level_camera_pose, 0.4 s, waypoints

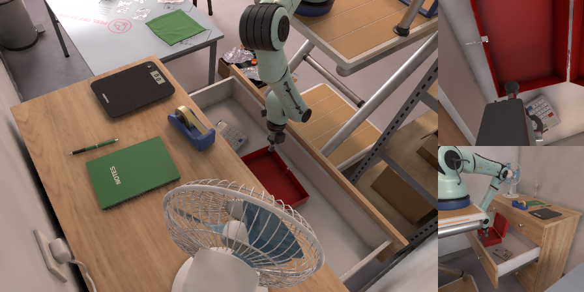R 254 1034 730, 0 95 -31, -84 -17 -51, 40. Camera 1127, 5 81 58, 100 -6 0
R564758432500595469416483449040

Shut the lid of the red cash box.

R579760416507589454416480449040
